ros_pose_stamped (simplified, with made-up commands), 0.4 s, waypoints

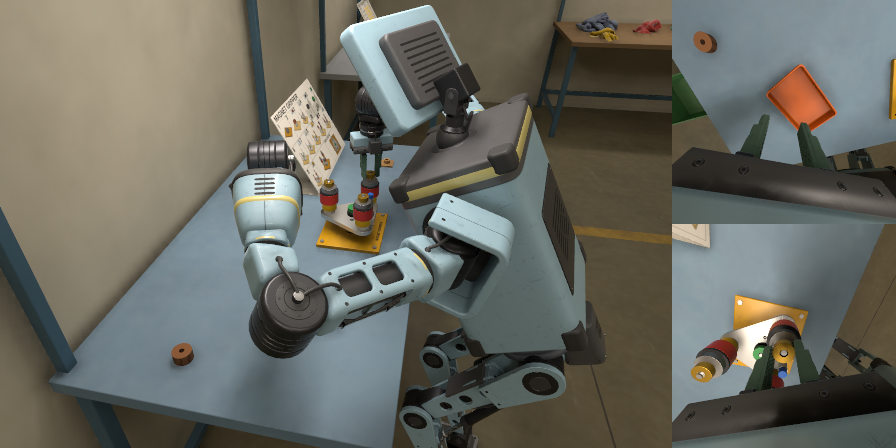R 370 -172 168, 0 0 -100, -80 -60 0, 28. L 401 300 205, 1 0 -100, -33 -94 -1, 40. Base. Camera -20 932 774, 34 -76 -56, -91 -41 -1
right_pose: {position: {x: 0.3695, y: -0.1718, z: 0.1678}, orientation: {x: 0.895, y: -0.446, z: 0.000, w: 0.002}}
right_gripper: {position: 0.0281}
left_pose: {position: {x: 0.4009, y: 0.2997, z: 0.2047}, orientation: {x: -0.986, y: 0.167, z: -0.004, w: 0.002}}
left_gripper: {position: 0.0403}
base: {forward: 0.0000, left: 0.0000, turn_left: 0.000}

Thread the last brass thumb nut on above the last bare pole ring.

right_pose: {position: {x: 0.3700, y: -0.1716, z: 0.1674}, orientation: {x: 0.732, y: -0.681, z: -0.001, w: 0.000}}
right_gripper: {position: 0.0431}
left_pose: {position: {x: 0.4017, y: 0.2991, z: 0.2053}, orientation: {x: -0.985, y: 0.174, z: -0.002, w: -0.001}}
base: {forward: 0.0001, left: -0.0002, turn_left: 0.000}
